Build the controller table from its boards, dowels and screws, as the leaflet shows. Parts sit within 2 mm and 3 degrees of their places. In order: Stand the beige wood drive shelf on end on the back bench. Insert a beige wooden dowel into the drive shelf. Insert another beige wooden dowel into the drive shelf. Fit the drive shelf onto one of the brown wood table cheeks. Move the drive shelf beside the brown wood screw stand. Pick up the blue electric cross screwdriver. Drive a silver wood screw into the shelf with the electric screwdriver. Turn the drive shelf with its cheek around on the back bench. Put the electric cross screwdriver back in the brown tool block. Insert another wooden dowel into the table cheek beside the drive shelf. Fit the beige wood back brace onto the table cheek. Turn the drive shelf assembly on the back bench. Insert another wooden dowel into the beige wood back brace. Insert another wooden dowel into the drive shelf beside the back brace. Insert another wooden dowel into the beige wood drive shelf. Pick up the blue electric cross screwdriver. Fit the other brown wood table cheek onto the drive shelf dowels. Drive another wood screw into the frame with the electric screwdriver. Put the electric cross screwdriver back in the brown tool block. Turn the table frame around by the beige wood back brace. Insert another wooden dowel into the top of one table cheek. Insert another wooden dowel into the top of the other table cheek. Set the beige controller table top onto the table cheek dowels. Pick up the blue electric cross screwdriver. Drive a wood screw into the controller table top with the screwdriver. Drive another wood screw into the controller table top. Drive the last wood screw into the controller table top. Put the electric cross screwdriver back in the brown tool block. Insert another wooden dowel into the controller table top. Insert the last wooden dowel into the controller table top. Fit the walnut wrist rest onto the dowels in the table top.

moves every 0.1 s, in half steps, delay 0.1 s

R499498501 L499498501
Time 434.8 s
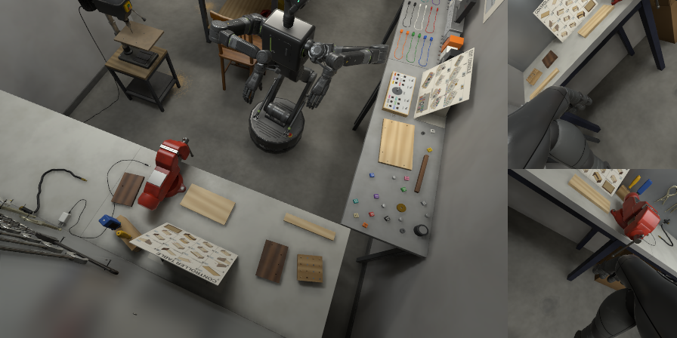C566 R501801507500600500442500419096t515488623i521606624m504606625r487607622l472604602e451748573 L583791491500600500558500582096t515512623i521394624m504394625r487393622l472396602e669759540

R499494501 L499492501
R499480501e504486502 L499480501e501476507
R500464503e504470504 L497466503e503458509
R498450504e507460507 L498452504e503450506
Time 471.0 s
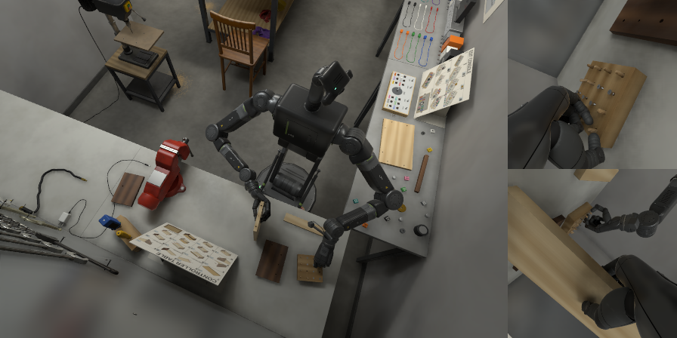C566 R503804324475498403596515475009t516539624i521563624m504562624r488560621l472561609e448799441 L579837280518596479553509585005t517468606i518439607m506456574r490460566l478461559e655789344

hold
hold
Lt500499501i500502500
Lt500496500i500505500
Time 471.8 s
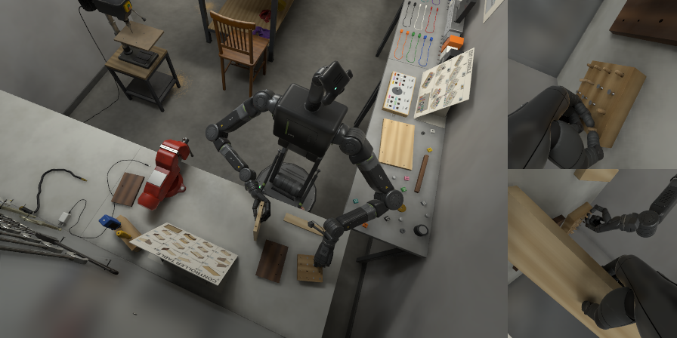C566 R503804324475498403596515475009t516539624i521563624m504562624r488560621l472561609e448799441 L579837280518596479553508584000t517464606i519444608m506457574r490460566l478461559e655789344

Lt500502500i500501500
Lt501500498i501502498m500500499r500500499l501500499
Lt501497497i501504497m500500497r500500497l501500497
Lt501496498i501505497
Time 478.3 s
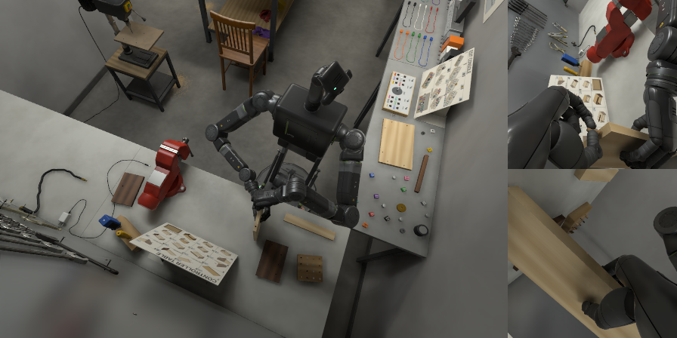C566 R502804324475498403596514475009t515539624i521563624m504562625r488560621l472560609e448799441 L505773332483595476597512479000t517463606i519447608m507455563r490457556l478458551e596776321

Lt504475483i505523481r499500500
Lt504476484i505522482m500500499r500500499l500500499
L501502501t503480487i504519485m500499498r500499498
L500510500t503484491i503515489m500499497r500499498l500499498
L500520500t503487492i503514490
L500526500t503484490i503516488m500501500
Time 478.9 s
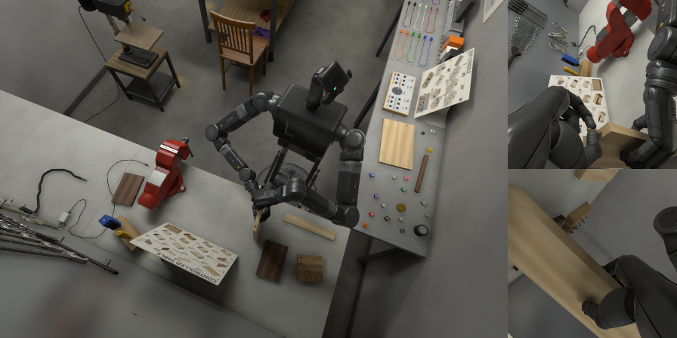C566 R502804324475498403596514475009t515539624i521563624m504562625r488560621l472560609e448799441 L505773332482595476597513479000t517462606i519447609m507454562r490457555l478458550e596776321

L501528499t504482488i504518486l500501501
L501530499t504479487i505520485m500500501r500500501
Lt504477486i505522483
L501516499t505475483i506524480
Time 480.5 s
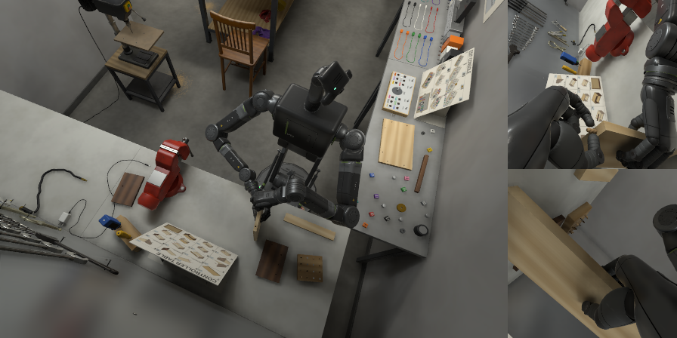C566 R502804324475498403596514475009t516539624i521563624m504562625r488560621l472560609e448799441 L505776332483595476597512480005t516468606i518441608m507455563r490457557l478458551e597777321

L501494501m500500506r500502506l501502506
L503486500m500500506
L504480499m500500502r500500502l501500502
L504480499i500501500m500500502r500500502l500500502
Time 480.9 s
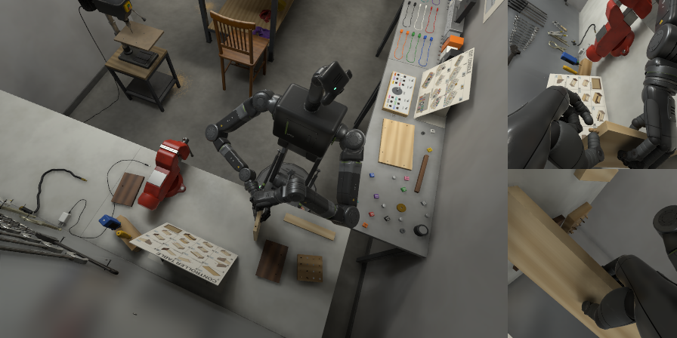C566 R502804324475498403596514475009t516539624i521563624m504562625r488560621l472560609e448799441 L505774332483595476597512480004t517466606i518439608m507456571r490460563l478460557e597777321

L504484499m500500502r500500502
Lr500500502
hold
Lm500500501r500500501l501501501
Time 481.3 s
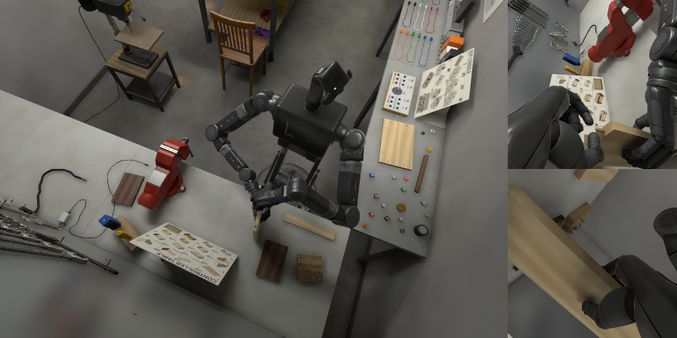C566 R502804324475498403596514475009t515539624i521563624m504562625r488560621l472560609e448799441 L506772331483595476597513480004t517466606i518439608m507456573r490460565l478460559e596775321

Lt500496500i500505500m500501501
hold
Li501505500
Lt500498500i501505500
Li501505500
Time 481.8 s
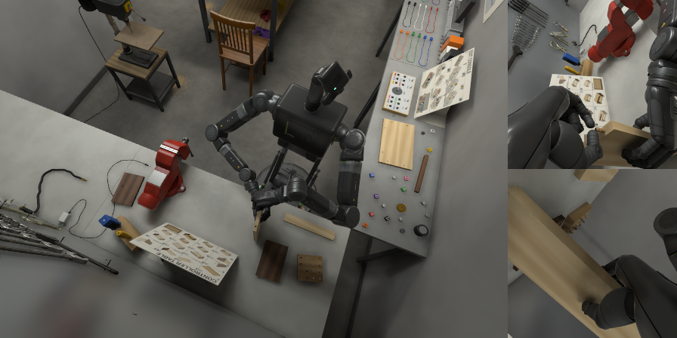C566 R502804324475498403596514475009t515539624i521563624m504562625r488560621l472560609e448799441 L506772331483595476597512480000t517463606i519445608m507457574r490460566l479461560e596775321

Lt500498501
Lt500497500
Lt500496500
Lt500498498i500503498
Lt501496497i501506497m500500497r500500497l501500497
L500504500t500499498i500504498
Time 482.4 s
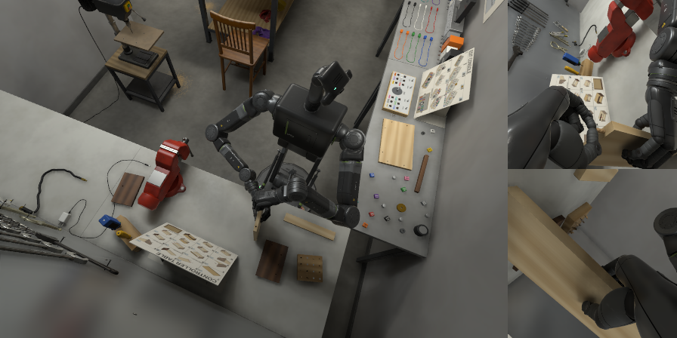C566 R503804324475498403596514475009t515539624i521564624m504562625r488560621l472560609e448799441 L506772331483595476597512480000t517460607i519448608m507457574r490460566l479461560e596775321

L500512500m500500497r500500497
L503520500t500498499i500502499m500500497r500499498l500500498
L503526500r500499498l500499498
L501534499t500498500i500501501m500499498
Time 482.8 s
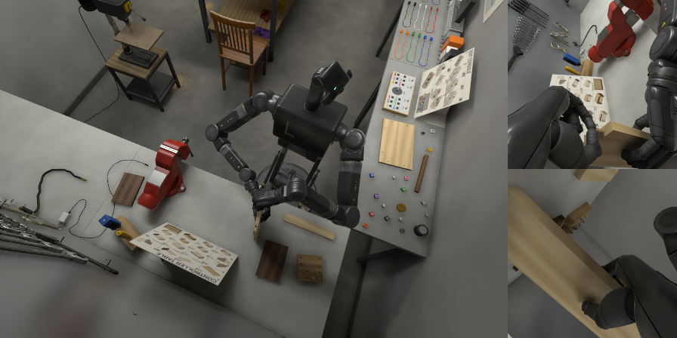C566 R503804324475498403596515475009t515539624i521564624m504562625r488560621l472560609e449799441 L505773331482595476597513480000t517461605i520450606m507457570r490460562l479461557e597776321

L502540496t501496499i501504500m499500500
L500544494t501496500m500500501r500500501l500500501
L502546496i500504501m500500502
L502544496
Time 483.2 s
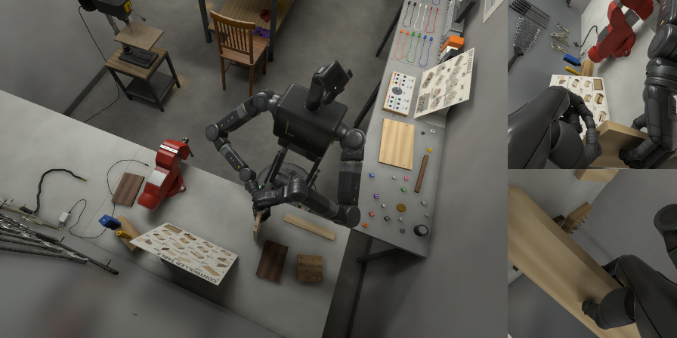C566 R503804324474498403596515474009t516539624i521564624m504562625r488560621l472560609e449799441 L506775331481595475597514480000t517460604i520449605m506457569r490459561l479460556e598777321

L500542494
Lr500500501
hold
hold
L500528494
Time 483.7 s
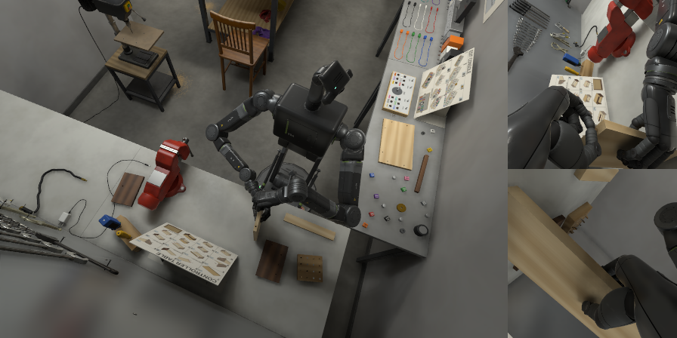C566 R503804324474498403596515474009t516539624i521564624m504562625r488560621l472560609e449799441 L506775332480595475597515480000t517460604i520448604m507456570r490460563l479460556e598778321

L499516496
L499506496m500500501
L500496497l500500501
L502480496t501499500i500500501m500500501
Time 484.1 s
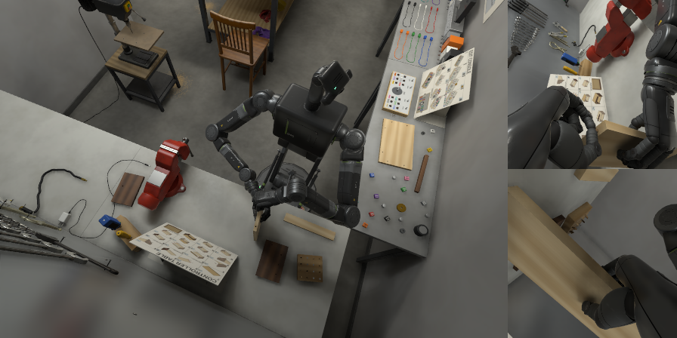C566 R502804324475498403596515475009t516539624i521564624m504562625r488560621l472560609e448799441 L506775332482595476597513480000t517460605i519449606m507456571r490460563l479460557e597777321

L507464490500496500500t500504500i499494501m500500502r500500502l500500502
L532466478499484501500t500507501i499490500
L558484462499474501500i499491501m499500502r500500502
L572512448499468501500t500504500m499500502l500500501
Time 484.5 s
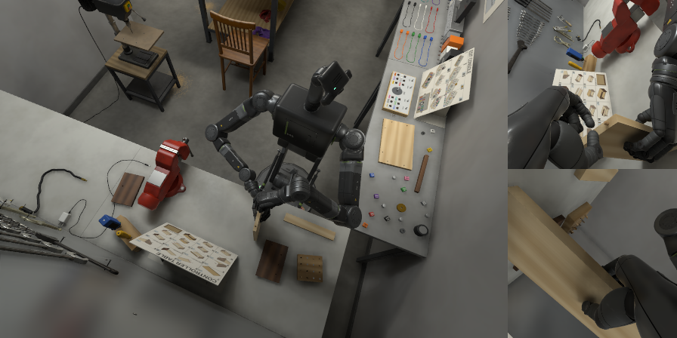C566 R502804324475498403596514475009t516539624i521564624m504562625r488560621l472560609e448799441 L510770328484595474598513487001t517465606i519442607m507456573r490460565l478460559e598774320

L577536441500470500500
L577550438500470500500t500501500m500500501
L575556440500470497500
L572558442500472497500
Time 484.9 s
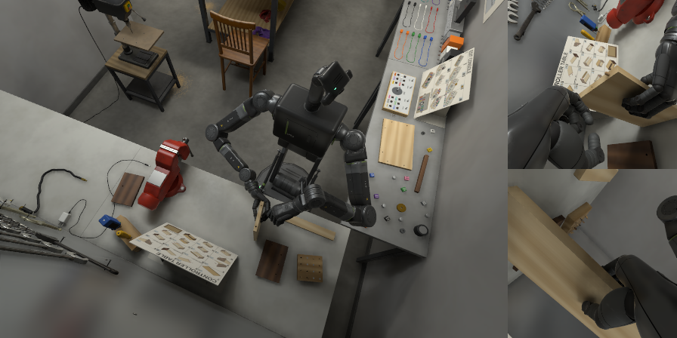C566 R503804324475498403596515475009t515539624i521563624m504562625r488560621l472560609e448799441 L526778316490595471599513509005t517468606i518439608m506456574r490460566l478460559e615778321

L571560444501472499500
L571564444500472500500
L571566444500472500500
L571568447501472499500
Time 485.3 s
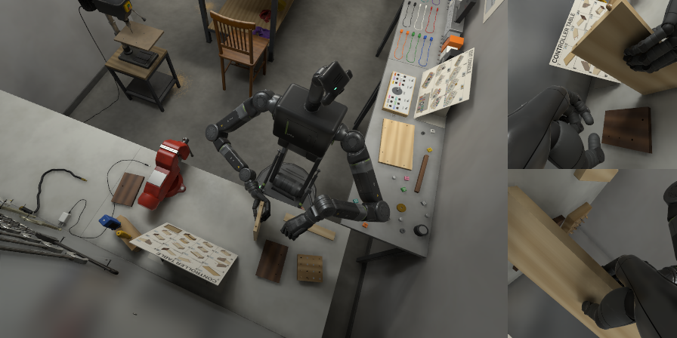C566 R503804324475498403596515475009t515539624i521563624m504562625r488560621l472560609e448799441 L541791304497596471595512529005t517468606i518439608m506457574r490460566l478460559e633782327

Rt506538478i499475489m500491496r500495498l500501500 L568568447501470499500
L566570448500470497500
Ri497476490m500492496 L565572449500470497500
Rt504539477i492479491l501500500 L559576452501470499500
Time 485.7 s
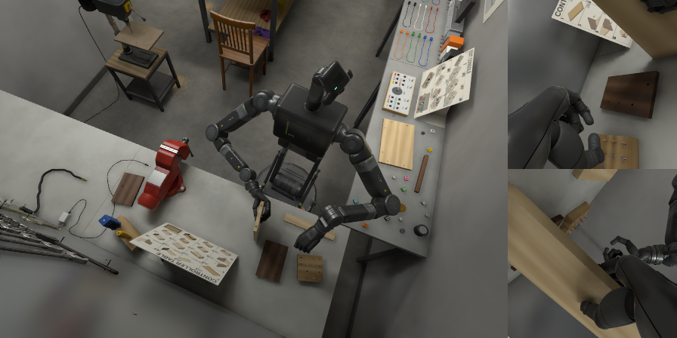C566 R503803324475498403596514475009t518538624i529563625m504561624r487559621l472561609e448799441 L556806292504596472587511549005t517468606i518439608m506457574r490460566l478460559e647784335

L558582453501468499500
Ri495476490m501493497l500499500 L548582460501470499500
Rt506538478i497475489m501492497 L538576470501472499500
L525560479500478497500
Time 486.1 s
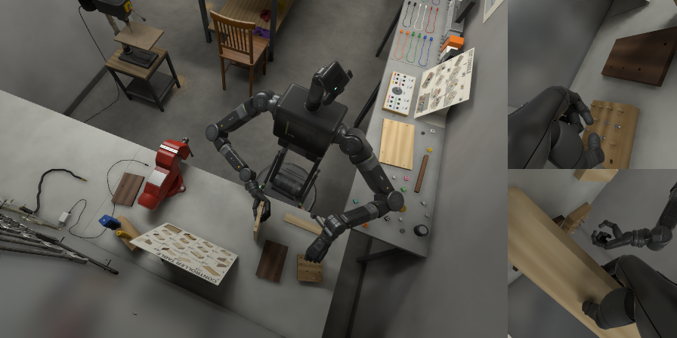C566 R503804324475498403596515475009t515539624i521564625m503562624r487560621l473560609e449799441 L568823283510596475574509567005t517468606i518439608m506457574r490460566l478460559e653786341

Rt507538478i501474488l500501500 L516542488499486499500
Ri504473488 L507520496
L503506500500498500500
hold
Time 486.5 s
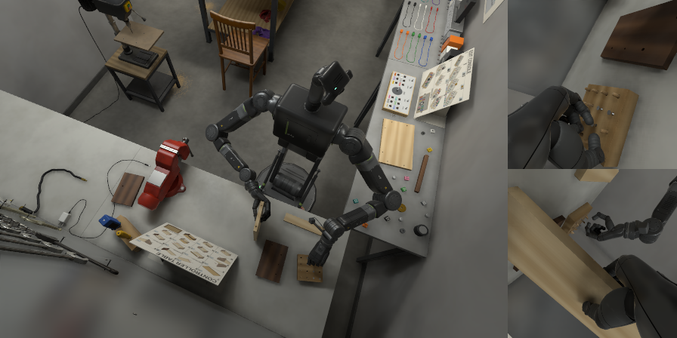C566 R503804324475498403596515475008t515539624i519563624m504562624r487560621l472561609e448799441 L572831281513596476568509573005t517468606i518439608m506457574r490460566l478460559e653790343

Ri500475489l500499500
hold
hold
Ri504473488
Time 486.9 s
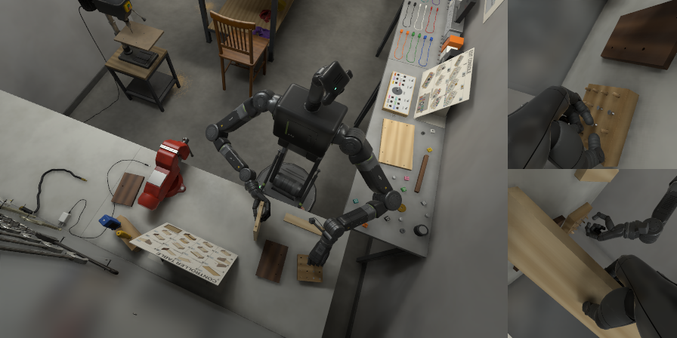C566 R503804324475498403596515475008t514539624i515563624m503562624r487559621l472560609e448799441 L572831281513596476568509573005t517468606i518439608m506457574r490460566l478460559e653790343

L496496501
hold
Rt504538478i498476489l500501500
hold
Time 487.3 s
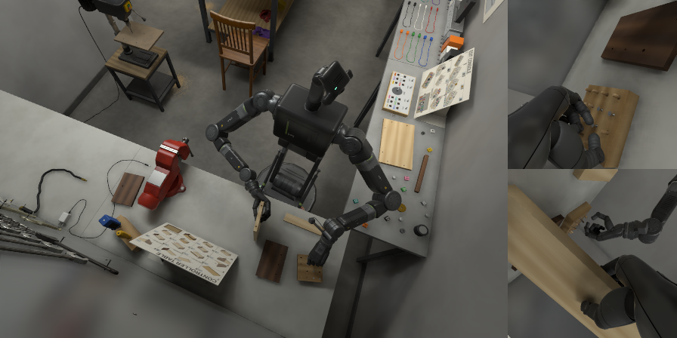C566 R503803324475498403596514475008t517539624i522563625m504561624r487559621l472560609e448799441 L571830281513596476568509573005t517468606i518439608m506457574r490460566l478460559e653790343

hold
Ri503473488l500499500
L499504501
L499514499
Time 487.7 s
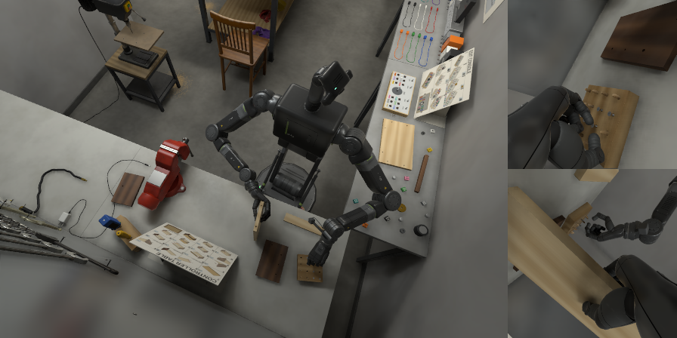C566 R503804324475498403596515475008t515539624i518563624m503562624r487559621l472560609e448799441 L571830281513596476568509573005t517468606i518439608m506457574r490460566l478460559e653790343

Ri501474488l500501500 L499522499499500499500
L497522500
Ri499476489 L497520500
Ri496478491l501500500 L497516500
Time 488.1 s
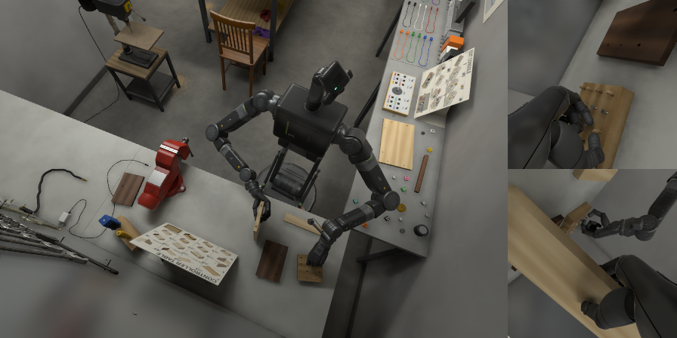C566 R503803324475498403596514475008t517538624i525563625m504561624r487559621l472561609e449799441 L571835280514596476568509573005t517468606i518439608m506457574r490460566l478460559e652792343

L499512501
Ri497477490l500499500
hold
hold
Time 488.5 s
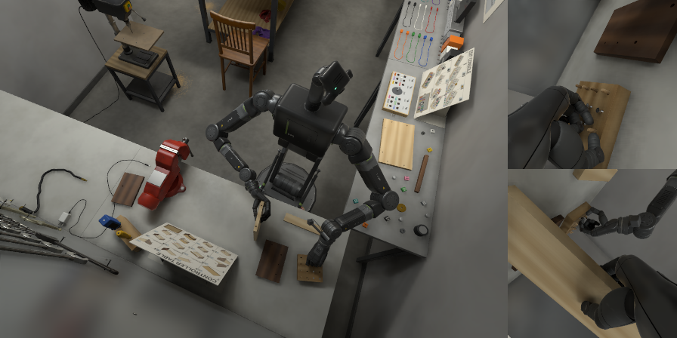C566 R503804324475498403596514475009t516539624i522563625m504562624r487559621l473560609e449799441 L571837280513596475568509573004t517467606i518439608m506457574r490460566l478460559e652793344

Ri499475489l500501500
hold
Lt501501501
Ri501474488l500499500
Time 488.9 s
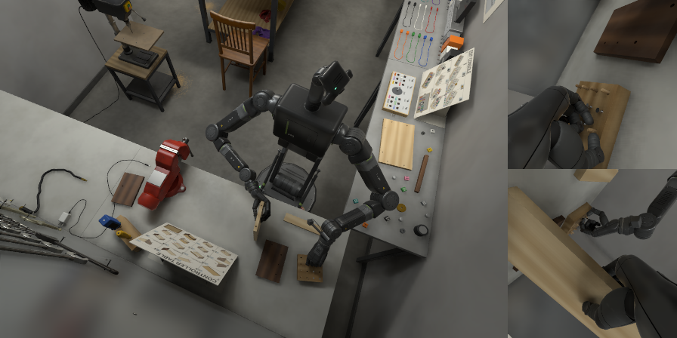C566 R503804324475498403596515475008t515539624i519563625m503562624r487560621l472561609e448799441 L571837280514596476568509573004t517467606i518439608m506457574r490460566l478460559e652793344

hold
hold
hold
Ri503473488l500501500
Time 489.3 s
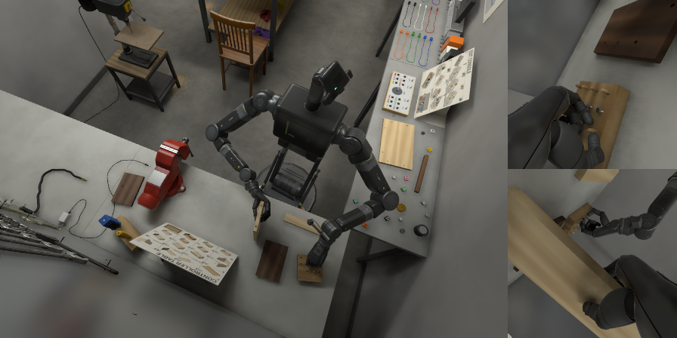C566 R503804324475498403596515475008t514539624i517563624m503562624r487559621l472560609e448799441 L571837280514596476568509573005t517467606i518439608m506457574r490460566l478460559e652793344

hold
hold
Ri500475489r500496498
Lt501502501
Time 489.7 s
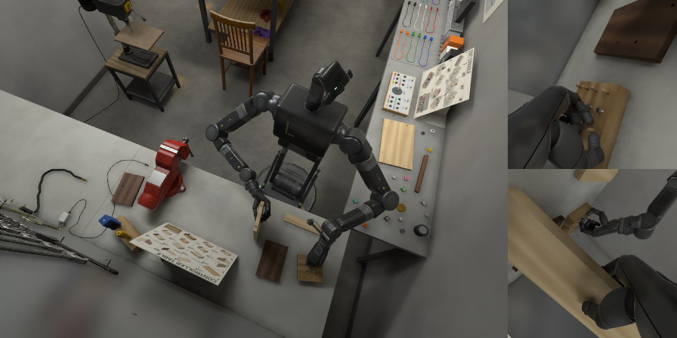C566 R503804324475498403596515475008t515539624i520563625m504562624r487559621l472561609e448799441 L571837280513596476568509573004t517467606i518439608m506457574r490460566l478460559e652793344

hold
Ri504473487r501496499l501499500
Lt501501502
Ri502474488 L500500500
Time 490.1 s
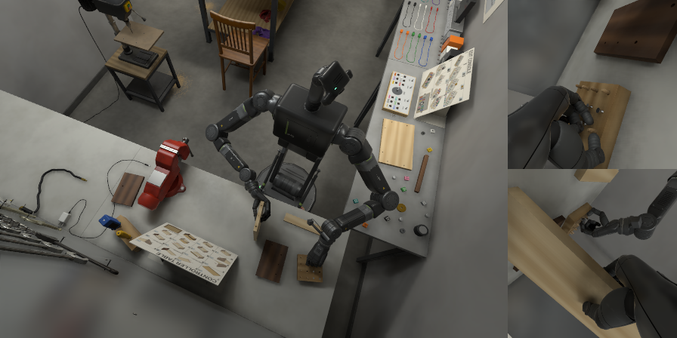C566 R503804324475498403596515475008t515539624i520563624m504562624r487560621l473560609e448799441 L571837280514596476568509573005t518468606i518439608m506457574r490460566l478460559e652793344

Rt504538478i499476490 Lt501499501i500503499
R497510503 L499502499t500496500i500505500
Ri495479491l500501500 Li501505500
Rt503540477i489482493m500494497 Lt500496500i501505500
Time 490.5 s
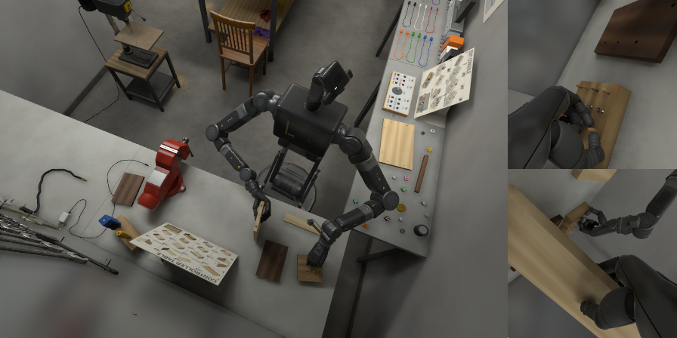C566 R503803324475498403596514475009t517538624i532563625m504561624r487559621l473560609e449799441 L571837280513596476568509573001t518465606i518442608m506457574r490460566l478460559e652793344

Ri490480492 Lt500498500i501505499
Rt505538478i494477490l500499500 Li500505500
Ri496475489m501492497 Lt500501499i500502499
Lt500498498i500503498m500500497r500500498l501500498
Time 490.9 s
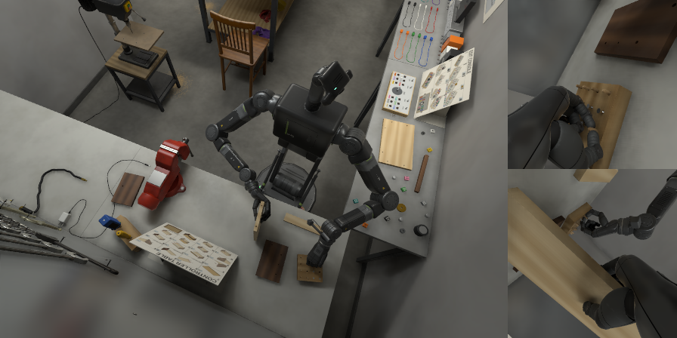C566 R503804324475498403596514475009t514539624i523564625m503562624r487560621l473560609e449799441 L571837280513596475568509573000t517464607i519446608m506457574r490460566l478460559e652793344

L501500501t501496497i501504497r500500497
Rt507538478l500501500 L500488503m500500497l501500497
L499476501t501495498i501504498m500500497r500500497
L496464501500502500500t500498499i500502499m500500497r500500497l500500498
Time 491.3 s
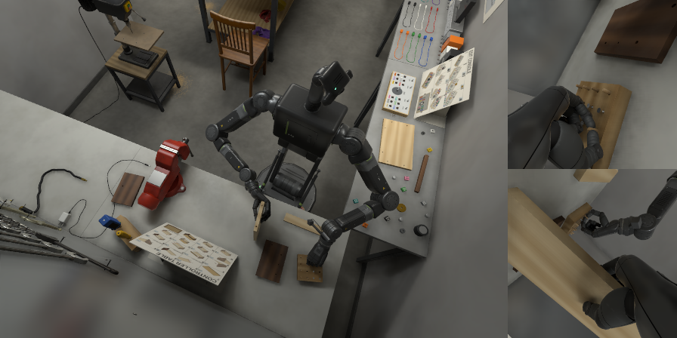C566 R503804324475498403596514475009t514539624i524564625m503562624r487560621l473560609e449799441 L571836280514596476568509573000t518464605i519447607m506456571r491460563l479460557e652793344

L491460505500504500500t500498500i500502500m500500497l500500498
L480450511500510500500m500500497r499499498
L467438515503518500500l500499499
Rt508538478i496474489l500499500 L451426521503524500500t500497499i500503499
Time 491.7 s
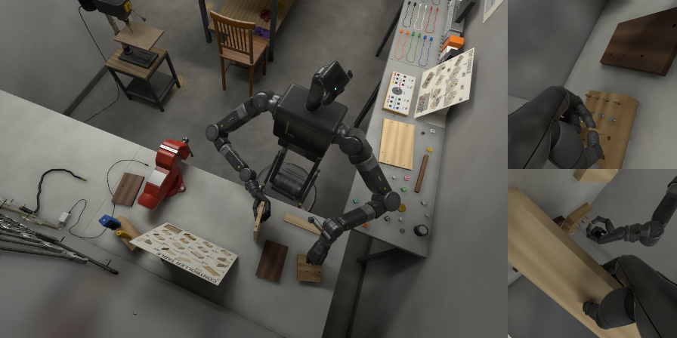C566 R503804324475498403596514475009t514539624i524564625m503562624r487560621l473561609e449799441 L568827281512596475571509569000t518464606i519447608m506456567r490459560l479460554e652790342

L438420528501524501500
L427418533501524501500
Ri491476489m501493497l500501500 L421420533501522501500
L418424533501520501500
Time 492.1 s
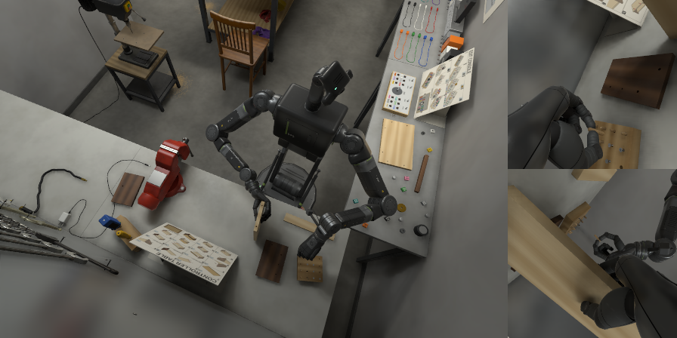C566 R503803324475498403596514475009t517538624i530563625m504561624r487559621l473560609e449799441 L555811287507596475582509556000t517464606i519447608m506456566r490459559l478459554e645788336

Ri490475488r501495498 L421430533501518499500
L420428535500518500500
L418430533500516500500
L418430533501516501500
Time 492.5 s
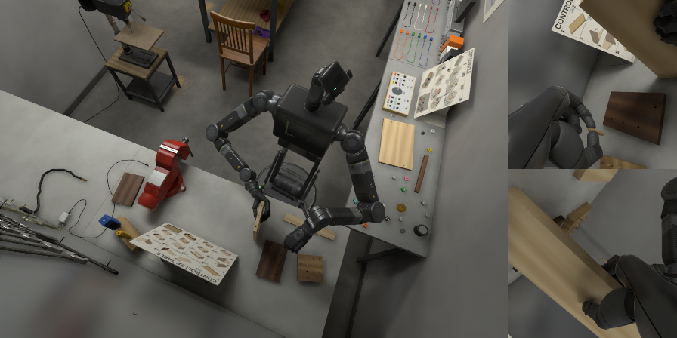C566 R503804324475498403596514475009t514539624i522564625m504562624r487560621l473561609e449799441 L538796294504597474589509545000t517464606i519447608m506456566r490459559l478459554e629786328

Rt509538478i498473488l500499500 L420430535501516501500
L420428535500516500500
L420428535499516501500
L420430535499516501500
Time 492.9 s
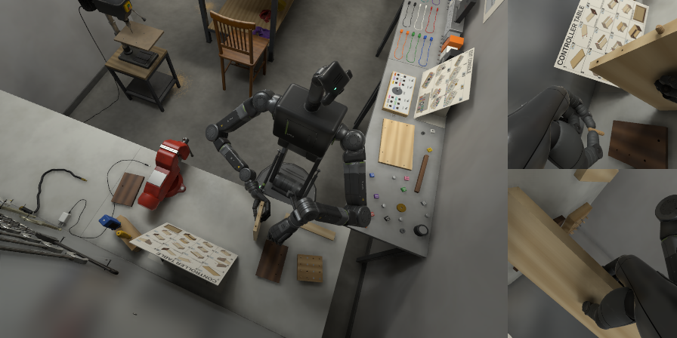C566 R503804324474498403596515475009t515539624i520564625m504562624r487560621l473560609e449799441 L521781300501597475594508534000t517464606i519447608m506456566r490459559l478459554e611780322

L420432535499516501500
L421442533497518500500
L426458529497522500500
L449488518497518500500t501497499i501503498
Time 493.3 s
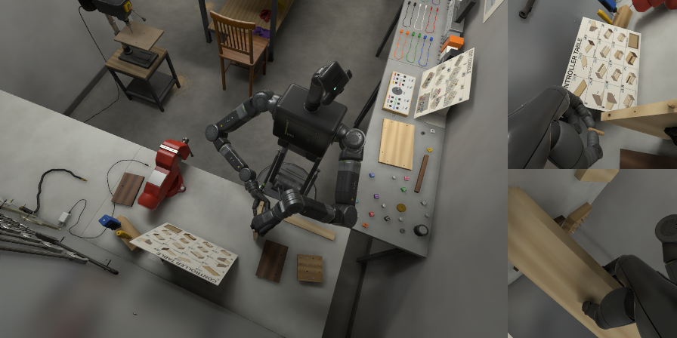C566 R502804324474498403596515475009t515539624i520564625m504562624r487560621l473560609e448799441 L504769307498596473597508522000t517464606i519447608m506456566r490459559l478459554e593771320

L476514509499512501500
L494518503
hold
hold
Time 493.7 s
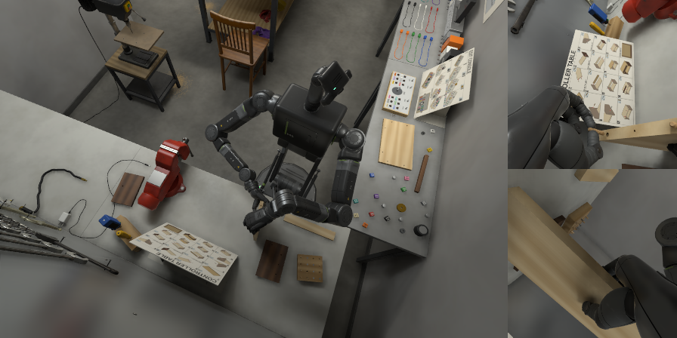C566 R502804324475498403596515475009t515539624i520564625m504562624r487560621l473560609e448799441 L498770308496596473599509515000t518464606i519447608m506456566r490459559l478459554e587771321

L501498501500500500500
hold
L503500503503500500500t500496498i500504498
L506502503510500502500m500499499r500499499l500500499
L507506502514500503500m500499498r500499498
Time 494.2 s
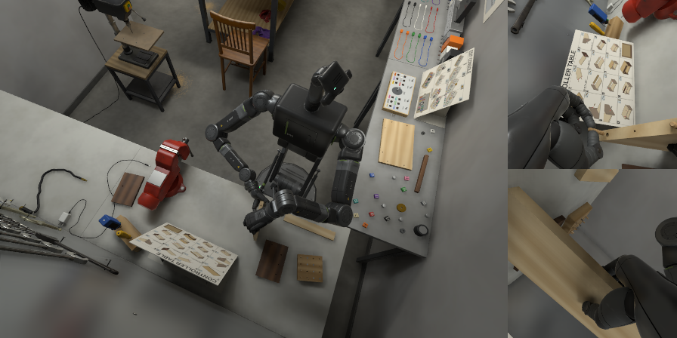C566 R502804324475498403596515475009t515539624i520564625m504562624r487560621l473560609e448799441 L498771308496596474599509514000t518464606i519447608m506456566r490459559l478459554e587771321

L507506502511500503500l500499498
L504506499507500502500
L501506499
L500506500503500500500
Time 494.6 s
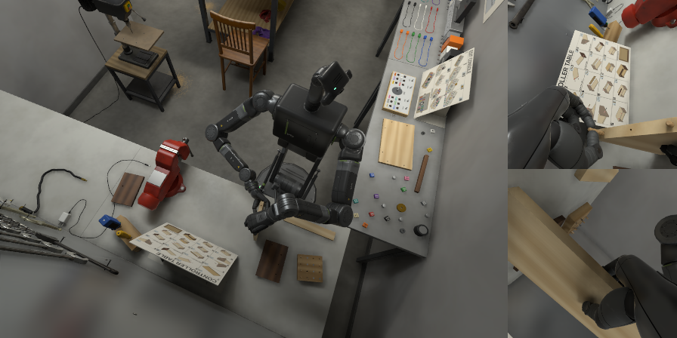C566 R502804324475498403596515475009t515539624i520563625m504562624r487560621l473560609e448799441 L499772309494598481598509515000t517464606i519447608m506455565r490458558l478458552e588772321

L501506501
L501506501
Lt501495498i501505497m500500499r500499499
Lt501494498
